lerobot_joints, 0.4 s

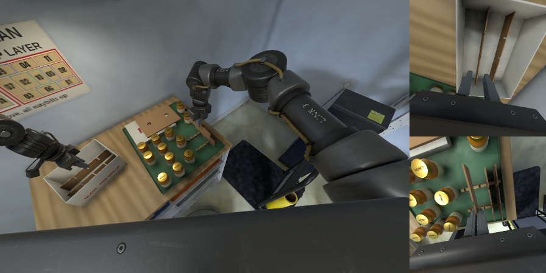R joints 91 -6 -117 55 -65 19 -60, 600 -14 162, -3 7 -100, 56 -82 -7, 2. L joints 89 76 -109 107 -66 -8 77, 417 518 155, 10 -2 -99, 66 75 6, 25. Torso joints 822. Base. Head -5 55. Camera 122 -6 727, 57 -5 -82, -8 -100 0
{"right_j1.pos": 90.8, "right_j2.pos": -6.0, "right_j3.pos": -116.5, "right_j4.pos": 55.1, "right_j5.pos": -65.3, "right_j6.pos": 18.6, "right_j7.pos": -59.5, "right_grip.pos": 2, "left_j1.pos": 89.4, "left_j2.pos": 75.9, "left_j3.pos": -109.0, "left_j4.pos": 106.6, "left_j5.pos": -65.8, "left_j6.pos": -7.7, "left_j7.pos": 77.4, "left_grip.pos": 23, "t1.pos": 822.4, "forward.pos": 0.0, "left.pos": 0.0, "turn_left.pos": 0.0, "pan.pos": -4.6, "tilt.pos": 55.0}

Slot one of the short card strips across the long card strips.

{"right_j1.pos": 88.4, "right_j2.pos": 3.0, "right_j3.pos": -105.1, "right_j4.pos": 58.6, "right_j5.pos": -60.4, "right_j6.pos": 28.4, "right_j7.pos": -59.6, "right_grip.pos": 0, "left_j1.pos": 86.2, "left_j2.pos": 81.7, "left_j3.pos": -106.5, "left_j4.pos": 119.1, "left_j5.pos": -48.8, "left_j6.pos": -15.8, "left_j7.pos": 62.6, "left_grip.pos": 23, "t1.pos": 822.3, "forward.pos": 0.1, "left.pos": 0.0, "turn_left.pos": 0.0, "pan.pos": -4.7, "tilt.pos": 55.0}
